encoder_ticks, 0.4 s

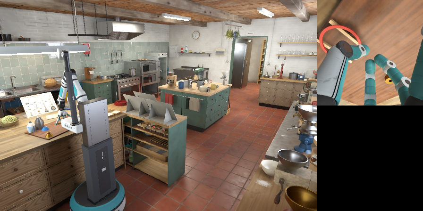R joints -5 23 125 0 28 0, 493 35 95, 5 0 -100, 100 8 5, 15, tips 0 -16 147, 112 -37 130, 9 12 146, -9 12 146, -113 -37 129. Torso joints 795. Base. Camera -1758 1084 975, 59 -75 -30, -78 -62 0
1995,2312,3473,2044,2372,2050,15,0,-16,147,112,-37,130,9,12,146,-9,12,146,-113,-37,129,795,0,0,2048

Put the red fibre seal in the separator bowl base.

2108,2302,3557,2051,2328,1876,15,0,-16,146,112,-37,129,9,13,146,-9,13,146,-113,-37,129,795,0,0,2048
